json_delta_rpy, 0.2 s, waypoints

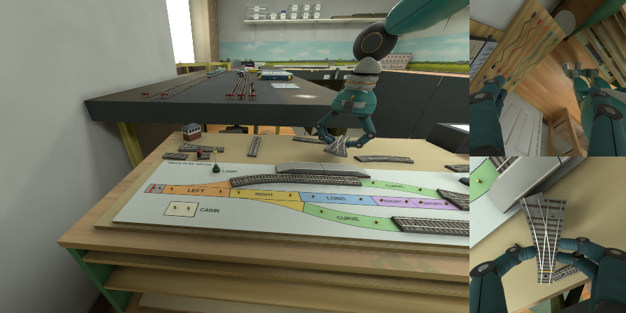R 290 -564 50, 2 -1 -100, 98 19 2, 28, tips 0 -25 130, 12 23 130, -12 19 131. L 272 377 342, 0 0 -100, -9 -100 0, 126, tips 0 75 145, 12 -74 147, -12 -74 147. Base. Head -43 30. Camera 174 -62 255, 64 -59 -49, -68 -73 0

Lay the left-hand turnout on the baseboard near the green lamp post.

{"right": {"position": {"x": 13.7, "y": 52.2, "z": 0.1}, "rotation": {"roll": 0.3, "pitch": 0.3, "yaw": 15.9}, "grip": 0.11, "thumb": {"thumb_x": 0.0, "thumb_y": 12.5, "thumb_z": -6.5}, "index": {"index_x": 0.0, "index_y": -9.0, "index_z": -4.0}, "middle": {"middle_x": 0.0, "middle_y": -12.0, "middle_z": -6.0}}, "head": {"pan": 0.2, "tilt": -0.1}}
